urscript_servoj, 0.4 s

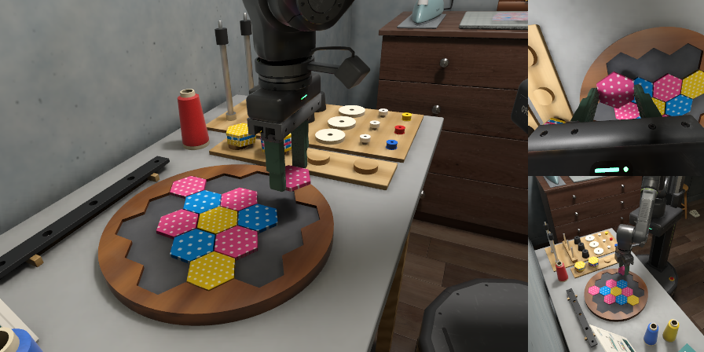R joints -24 53 80 0 47 49, 584 163 79, 0 -1 -100, 42 91 -1, 54. Torso joints 508. Camera 556 608 334, 12 -85 -51, -99 -10 -7
servoj([-0.4209, 0.9310, 1.3914, -0.0053, 0.8219, 0.8606])
rq_move(130)
set_torso([0.508])

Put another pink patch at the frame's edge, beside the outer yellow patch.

servoj([-0.4733, 1.0832, 1.0529, -0.0041, 1.0049, 0.8907])
rq_move(141)
